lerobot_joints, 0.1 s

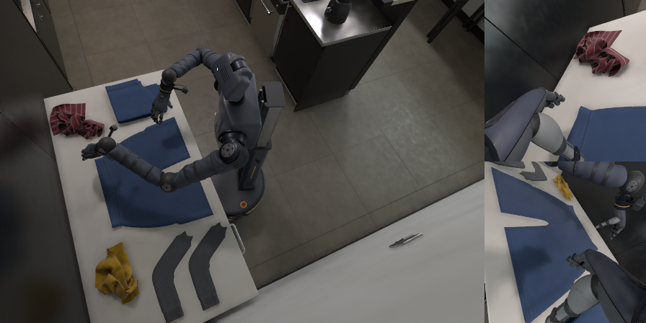R joints 27 56 -33 134 68 -72 -1, 391 -157 903, 0 0 -100, 53 85 0, 96, tips 15 -12 123, 21 106 124, 4 106 125, -13 107 122, -28 104 102. L joints 57 11 -39 69 31 -75 15, 703 80 903, 0 0 -100, -96 29 0, 96, tips 15 12 123, 21 -106 124, 4 -106 125, -13 -107 122, -28 -104 102. Torso joints 666. Base. Camera 206 744 2252, -14 -40 -90, -99 9 11
{"right_j1.pos": 27.1, "right_j2.pos": 55.9, "right_j3.pos": -32.7, "right_j4.pos": 133.8, "right_j5.pos": 67.5, "right_j6.pos": -72.3, "right_j7.pos": -0.9, "right_grip.pos": 100, "right_thumb_x.pos": 15.0, "right_thumb_y.pos": -12.1, "right_thumb_z.pos": 123.1, "right_index_x.pos": 21.1, "right_index_y.pos": 105.7, "right_index_z.pos": 124.2, "right_middle_x.pos": 4.0, "right_middle_y.pos": 106.4, "right_middle_z.pos": 125.3, "right_ring_x.pos": -12.5, "right_ring_y.pos": 106.7, "right_ring_z.pos": 121.6, "right_little_x.pos": -28.2, "right_little_y.pos": 104.4, "right_little_z.pos": 102.2, "left_j1.pos": 57.2, "left_j2.pos": 11.0, "left_j3.pos": -39.3, "left_j4.pos": 68.7, "left_j5.pos": 31.0, "left_j6.pos": -75.0, "left_j7.pos": 15.5, "left_grip.pos": 100, "left_thumb_x.pos": 15.0, "left_thumb_y.pos": 12.0, "left_thumb_z.pos": 123.1, "left_index_x.pos": 21.1, "left_index_y.pos": -105.7, "left_index_z.pos": 124.2, "left_middle_x.pos": 4.0, "left_middle_y.pos": -106.2, "left_middle_z.pos": 125.3, "left_ring_x.pos": -12.6, "left_ring_y.pos": -106.9, "left_ring_z.pos": 121.5, "left_little_x.pos": -28.1, "left_little_y.pos": -104.4, "left_little_z.pos": 102.2, "t1.pos": 666.0, "forward.pos": 0.0, "left.pos": 0.0, "turn_left.pos": 0.0}

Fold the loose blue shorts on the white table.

{"right_j1.pos": 27.0, "right_j2.pos": 56.3, "right_j3.pos": -32.6, "right_j4.pos": 133.7, "right_j5.pos": 68.1, "right_j6.pos": -72.1, "right_j7.pos": -1.7, "right_grip.pos": 100, "right_thumb_x.pos": 15.0, "right_thumb_y.pos": -11.1, "right_thumb_z.pos": 123.0, "right_index_x.pos": 21.1, "right_index_y.pos": 104.7, "right_index_z.pos": 124.2, "right_middle_x.pos": 3.9, "right_middle_y.pos": 106.3, "right_middle_z.pos": 125.3, "right_ring_x.pos": -12.6, "right_ring_y.pos": 103.7, "right_ring_z.pos": 121.6, "right_little_x.pos": -28.2, "right_little_y.pos": 102.4, "right_little_z.pos": 103.2, "left_j1.pos": 57.4, "left_j2.pos": 10.6, "left_j3.pos": -39.4, "left_j4.pos": 68.0, "left_j5.pos": 30.9, "left_j6.pos": -74.6, "left_j7.pos": 15.4, "left_grip.pos": 100, "left_thumb_x.pos": 15.0, "left_thumb_y.pos": 11.0, "left_thumb_z.pos": 123.1, "left_index_x.pos": 21.1, "left_index_y.pos": -104.7, "left_index_z.pos": 124.2, "left_middle_x.pos": 4.0, "left_middle_y.pos": -106.2, "left_middle_z.pos": 125.3, "left_ring_x.pos": -12.6, "left_ring_y.pos": -103.9, "left_ring_z.pos": 121.5, "left_little_x.pos": -28.1, "left_little_y.pos": -102.4, "left_little_z.pos": 103.2, "t1.pos": 666.0, "forward.pos": 0.0, "left.pos": 0.0, "turn_left.pos": 0.0}
